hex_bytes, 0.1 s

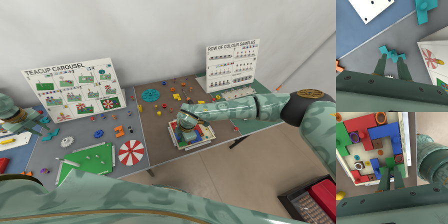R 80 542 239, 1 100 0, 33 0 -94, 11. L -657 531 272, 0 100 -2, 42 2 91, 28. Base. Camera 583, 0 80 60, 100 0 0

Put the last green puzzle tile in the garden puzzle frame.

8017FB81C800800800FFF800800800800800800BF0800800800
